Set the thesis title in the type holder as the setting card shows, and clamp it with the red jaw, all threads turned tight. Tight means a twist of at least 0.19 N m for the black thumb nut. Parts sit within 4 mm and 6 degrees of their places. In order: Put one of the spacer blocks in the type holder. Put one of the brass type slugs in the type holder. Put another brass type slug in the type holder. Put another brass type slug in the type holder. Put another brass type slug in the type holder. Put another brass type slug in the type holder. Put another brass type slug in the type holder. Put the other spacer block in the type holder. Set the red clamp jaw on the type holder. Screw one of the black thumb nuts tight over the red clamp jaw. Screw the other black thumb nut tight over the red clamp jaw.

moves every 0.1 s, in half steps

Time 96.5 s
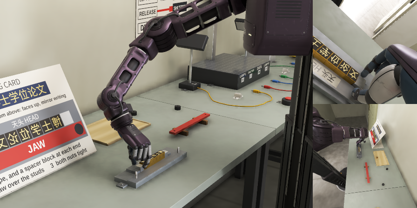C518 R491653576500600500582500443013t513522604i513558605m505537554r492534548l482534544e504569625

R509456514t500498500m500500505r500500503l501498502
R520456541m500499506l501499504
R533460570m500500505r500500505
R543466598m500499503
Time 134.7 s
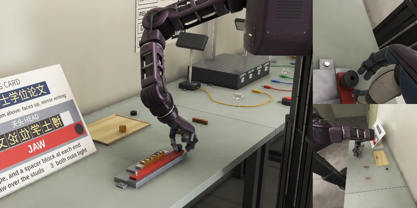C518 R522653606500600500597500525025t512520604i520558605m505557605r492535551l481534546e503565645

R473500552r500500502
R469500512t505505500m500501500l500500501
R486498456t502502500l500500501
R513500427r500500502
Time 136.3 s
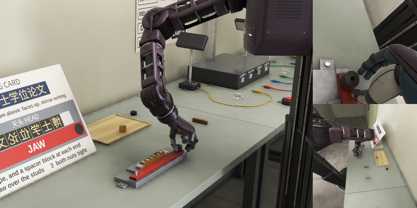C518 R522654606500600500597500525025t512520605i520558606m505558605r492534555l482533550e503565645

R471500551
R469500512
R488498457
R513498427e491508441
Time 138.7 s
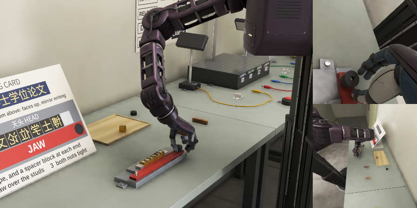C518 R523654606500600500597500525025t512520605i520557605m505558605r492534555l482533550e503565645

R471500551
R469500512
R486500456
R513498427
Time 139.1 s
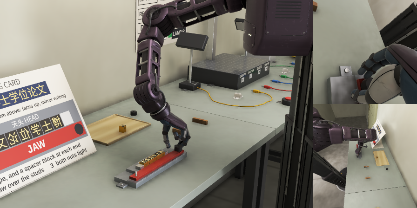C518 R518654610500600500597500525026t513521605i520557605m506561606r492534555l482533550e503564647

R530498441
R534500482
R517500538
R492500570
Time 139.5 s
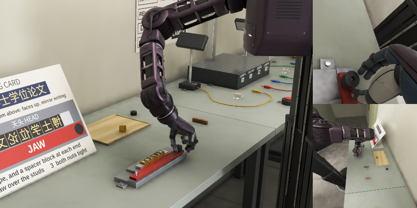C518 R523654606500600500597500525025t512520605i520558605m505558605r492534555l482533550e503565645

R471500551
R469500512
R486498456
R511500427
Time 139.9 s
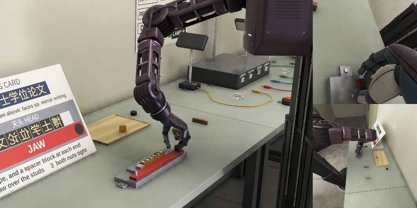C518 R518654610500600500597500525026t513521605i520558605m506561606r492534555l482533550e503564647

R530500443
R534500484
R517500538
R492500568
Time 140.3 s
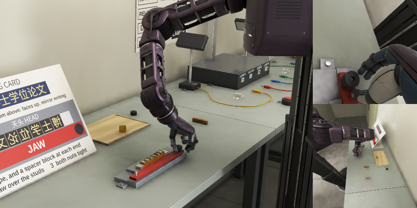C518 R523654606500600500597500525025t512520605i520558605m505558605r492534555l482533550e503565645

R471500551e509498545
R469500512e506508511
R486500458
R510500431
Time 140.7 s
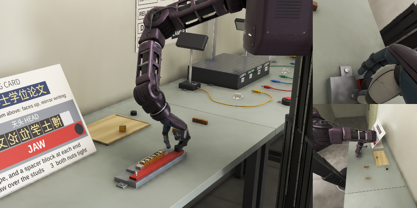C518 R518654610500600500597500525026t513521605i520558605m506561606r492534555l482533550e504566648

R517498456
R511498506m500496499
R505500526i499495499m500499500
hold
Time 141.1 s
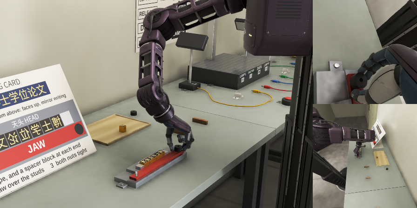C518 R520654607500600500597500525024t513521605i520558605m505557605r492534555l482533550e504566647

Ri500499500
Ri500501500
hold
hold
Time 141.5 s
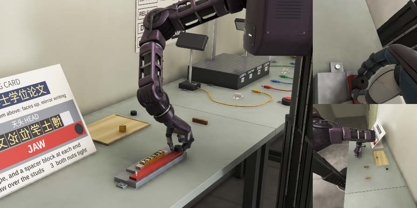C518 R520654607500600499597500525024t513521605i520558605m505558605r492534555l482533550e504566647

hold
R514500482
R524500474
R512498511
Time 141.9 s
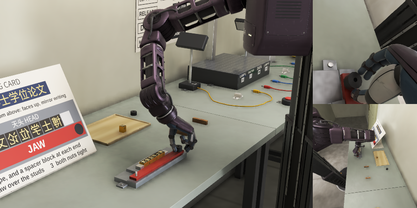C518 R523654605500600499597500525025t513521605i520558605m505558605r492534555l482533550e504567645

R491498553
R472500549
R469500514
R486500460
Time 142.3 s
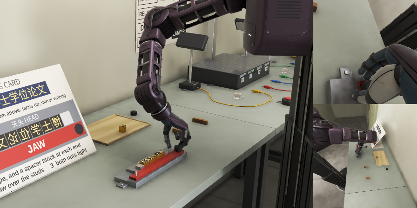C518 R517654612500600499597500525025t513520605i520558605m505558605r492534555l482533550e504565650

R510500429
R530498441
R534498482i499496500
R517500538
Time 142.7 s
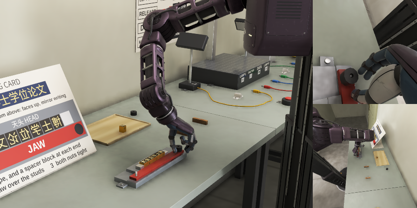C518 R522654603500600500597500525025t513521605i520558605m505558605r492534555l482533550e504567644

R492502570
R473500552
R469500512
R484498458
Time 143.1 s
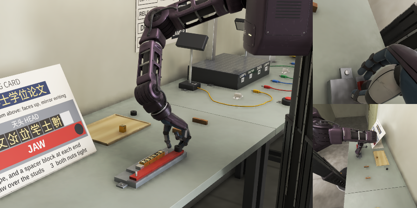C518 R518654612500600499597500525025t512520605i520557605m505558605r492534555l482533550e504566650

R511498427
R530498441e494506458
R535500478m499495499
R517500538m500499500
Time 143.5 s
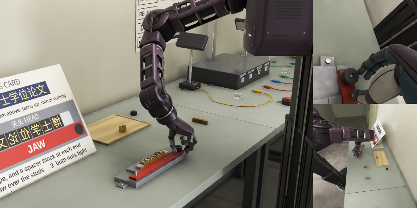C518 R523654604500600500597500525024t513521605i520558606m505558605r492534555l482533550e503567643

R494500568
R485500536
R492500490
R498498469
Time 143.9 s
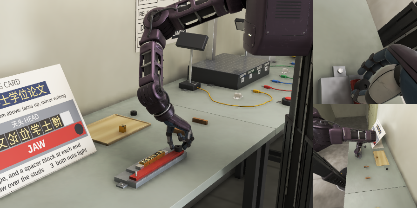C518 R520654609500600499597500525025t513520605i520558606m505558606r492534555l482533550e504566648

R502496482t500505500i500494500m500494500
Rt500505500
Rt500501500i500495500m500495500
Rt501514496i499494498m500495497r500500499l501500499
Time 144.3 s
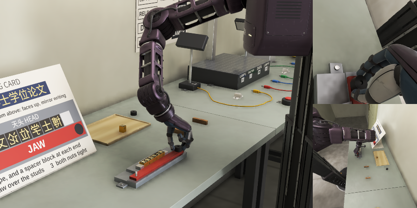C518 R520654608500600499597500525020t512521605i520553606m505553606r492534555l482533550e504566647

Rt503527489i498489495m499490494r500500497l501500498
Rt505535483i497485493m499486492
Rt505534483i497484493m499485492l501500498
R504498499t504534483i498482493m499483492r500500498l501500498
